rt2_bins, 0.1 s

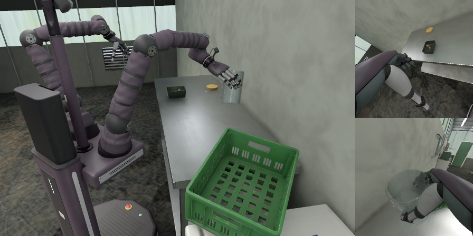R 555 -518 1206, 32 -48 -82, -51 -81 27, 91, tips 15 -8 140, 21 98 141, 4 99 141, -13 97 136, -28 96 121. L 466 225 1270, 0 0 -100, -100 0 0, 114, tips 15 24 137, 21 -109 141, 4 -109 141, -13 -110 136, -28 -111 118. Camera -520 -980 1600, 71 54 -46, 60 -80 -3

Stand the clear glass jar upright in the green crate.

0 115 116 130 129 119 116 83 128 128 128 128 128 128 128 128 128 128 128 128 128 128 128 128 128 128 128 128 128 0 128 128 128 128 128 128 128 128 128 128 128 128 128 128 128
